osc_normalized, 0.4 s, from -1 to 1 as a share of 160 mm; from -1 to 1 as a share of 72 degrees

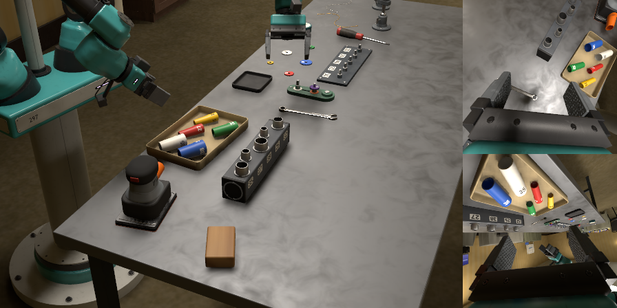R 584 -68 167, 30 65 -70, -90 43 1, 94. L 767 265 197, 39 -58 -71, -83 -56 0, 94. Camera 1610 -1049 872, -52 66 -54, 79 61 -2

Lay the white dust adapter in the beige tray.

done
